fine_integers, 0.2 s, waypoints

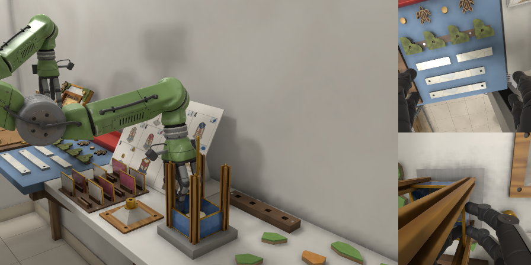R 570 -239 97, 5 -20 -98, -21 96 -21, 0, tips 18 -8 147, 18 8 147, -18 7 146, -18 -8 147. L 359 401 224, 0 0 -100, 0 -100 0, 126, tips 18 74 147, 18 -74 147, -18 -74 147, -18 74 147. Base. Camera 158 -1080 561, 45 84 -30, 88 -47 1
57000,-23894,9686,-3296,30807,-3200,0,1833,-773,14702,1842,759,14680,-1842,739,14600,-1842,-816,14678,35877,40130,22356,-31413,5,20,12610,1842,7400,14658,1842,-7408,14654,-1842,-7408,14653,-1842,7407,14654,0,0,0

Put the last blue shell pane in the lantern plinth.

57000,-23894,8086,-3289,30753,-3258,100,1833,279,14217,1842,-702,14030,-1842,-363,14100,-1842,581,13980,35870,40144,22366,-31410,5,7,12610,1842,7400,14657,1842,-7408,14654,-1842,-7408,14653,-1842,7407,14654,-29,21,4
